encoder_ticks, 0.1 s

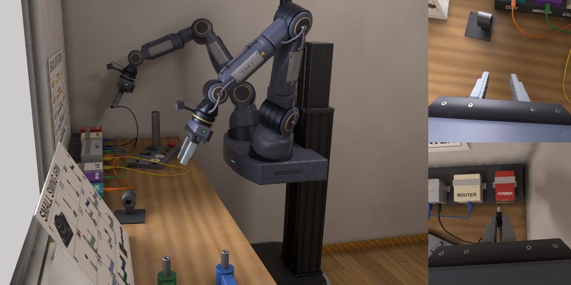R joints 20 28 9 82 -22 43 -9, 595 -368 184, 43 2 -90, 5 -100 0, 10. L joints 33 5 14 123 -27 23 0, 418 335 142, 44 0 -90, 1 -100 0, 40. Torso joints 431. Base. Camera 646 1603 548, -24 -93 -27, -97 24 1
2280,2362,2153,2975,1800,2541,1951,10,2418,2101,2210,3451,1742,2305,2044,40,431,0,0,2048

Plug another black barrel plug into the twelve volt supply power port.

2308,2402,2142,3029,1767,2443,1986,0,2418,2101,2210,3452,1742,2305,2045,40,431,0,0,2048
